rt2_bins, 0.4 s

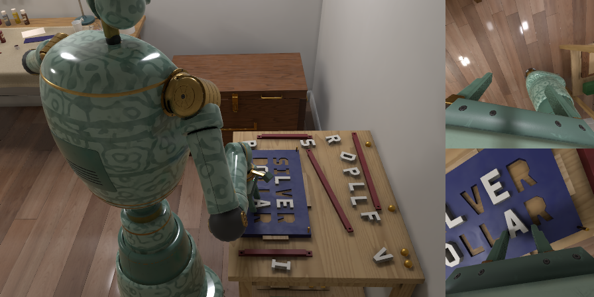R 184 -334 34, 8 -25 -97, -96 -28 -1, 47. L 349 383 73, 0 0 -100, 0 -100 0, 110. Base. Camera -609 -770 1055, 62 43 -65, 54 -84 -5

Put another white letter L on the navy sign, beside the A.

0 129 127 138 128 128 128 147 128 128 128 128 128 128 0 128 128 128
